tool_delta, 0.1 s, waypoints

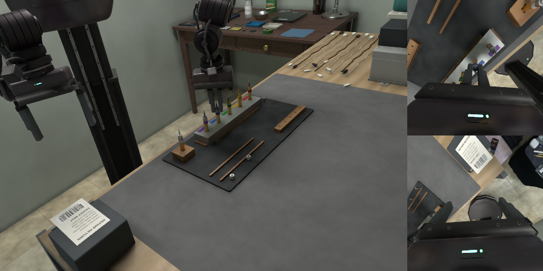R -348 319 594, 12 99 -13, -98 10 -15, 110. L -19 452 853, 0 100 0, -100 0 8, 12. Base. Camera 539, -7 54 84, 99 13 0

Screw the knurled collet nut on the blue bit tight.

R500500500499499500500 L500500500500500554498 B500500500
